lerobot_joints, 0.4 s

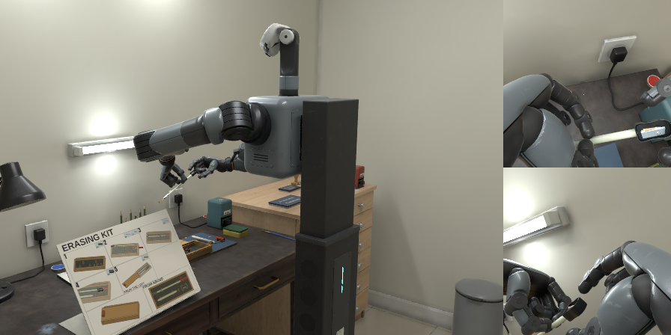R joints 15 48 -25 104 104 -21 3, 611 -114 282, 12 89 -44, 94 4 34, 25, tips 17 17 123, 26 75 125, 6 44 75, -13 40 66. L joints 63 39 -69 90 71 -52 82, 617 -42 245, -34 -58 -74, -90 -3 43, 0, tips 17 -37 108, 24 -51 110, 6 -45 63, -14 -43 56. Torso joints 755. Base. Camera -901 1301 696, 64 -75 -19, -76 -65 0
{"right_j1.pos": 15.4, "right_j2.pos": 48.4, "right_j3.pos": -25.1, "right_j4.pos": 103.6, "right_j5.pos": 103.7, "right_j6.pos": -20.9, "right_j7.pos": 3.5, "right_grip.pos": 27, "right_thumb_x.pos": 16.8, "right_thumb_y.pos": 17.4, "right_thumb_z.pos": 123.3, "right_index_x.pos": 26.1, "right_index_y.pos": 75.1, "right_index_z.pos": 125.2, "right_middle_x.pos": 5.6, "right_middle_y.pos": 43.6, "right_middle_z.pos": 74.7, "right_ring_x.pos": -13.1, "right_ring_y.pos": 39.9, "right_ring_z.pos": 66.4, "left_j1.pos": 63.0, "left_j2.pos": 39.3, "left_j3.pos": -69.5, "left_j4.pos": 89.7, "left_j5.pos": 71.1, "left_j6.pos": -52.1, "left_j7.pos": 82.4, "left_grip.pos": 0, "left_thumb_x.pos": 17.0, "left_thumb_y.pos": -36.9, "left_thumb_z.pos": 108.3, "left_index_x.pos": 24.3, "left_index_y.pos": -51.4, "left_index_z.pos": 109.8, "left_middle_x.pos": 5.6, "left_middle_y.pos": -45.2, "left_middle_z.pos": 63.0, "left_ring_x.pos": -13.6, "left_ring_y.pos": -43.2, "left_ring_z.pos": 56.4, "t1.pos": 754.7, "forward.pos": 0.0, "left.pos": 0.0, "turn_left.pos": 0.0}

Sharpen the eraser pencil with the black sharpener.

{"right_j1.pos": 16.9, "right_j2.pos": 23.9, "right_j3.pos": -0.6, "right_j4.pos": 84.6, "right_j5.pos": 114.0, "right_j6.pos": -58.9, "right_j7.pos": -49.8, "right_grip.pos": 27, "right_thumb_x.pos": 16.7, "right_thumb_y.pos": 17.5, "right_thumb_z.pos": 123.3, "right_index_x.pos": 25.6, "right_index_y.pos": 74.7, "right_index_z.pos": 125.1, "right_middle_x.pos": 5.6, "right_middle_y.pos": 43.7, "right_middle_z.pos": 74.4, "right_ring_x.pos": -13.3, "right_ring_y.pos": 40.2, "right_ring_z.pos": 66.0, "left_j1.pos": 63.1, "left_j2.pos": 39.2, "left_j3.pos": -69.4, "left_j4.pos": 89.5, "left_j5.pos": 71.2, "left_j6.pos": -52.2, "left_j7.pos": 82.3, "left_grip.pos": 0, "left_thumb_x.pos": 24.9, "left_thumb_y.pos": -58.8, "left_thumb_z.pos": 97.1, "left_index_x.pos": 23.3, "left_index_y.pos": -27.4, "left_index_z.pos": 83.8, "left_middle_x.pos": 5.6, "left_middle_y.pos": -45.3, "left_middle_z.pos": 62.9, "left_ring_x.pos": -13.5, "left_ring_y.pos": -43.2, "left_ring_z.pos": 56.3, "t1.pos": 754.2, "forward.pos": 0.1, "left.pos": -0.2, "turn_left.pos": 0.0}
